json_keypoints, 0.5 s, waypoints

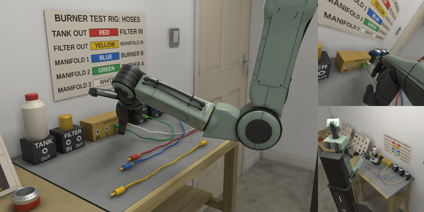R 501 -249 62, 18 -22 -96, -5 -98 21, 15, tips 22 32 129, 23 80 131, 8 52 89, -13 49 80. Base. Camera 304 675 383, 8 -96 -25, -100 -8 -2
{"arm": {"points": [480.0, -222.4, 177.5, 502.4, -231.9, 58.7, 500.6, -265.8, 66.2], "thumb": [22.2, 32.5, 128.5], "index": [23.3, 80.1, 130.7], "middle": [8.2, 52.4, 89.1], "ring": [-13.4, 48.5, 79.7]}, "base": [0.0, 0.0, 0.000]}

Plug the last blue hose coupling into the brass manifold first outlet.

{"arm": {"points": [453.2, -187.2, 172.6, 473.4, -172.1, 54.0, 489.1, -202.7, 57.8], "thumb": [21.6, 32.8, 128.9], "index": [23.3, 80.1, 130.6], "middle": [7.4, 52.3, 88.6], "ring": [-13.4, 48.5, 79.9]}}
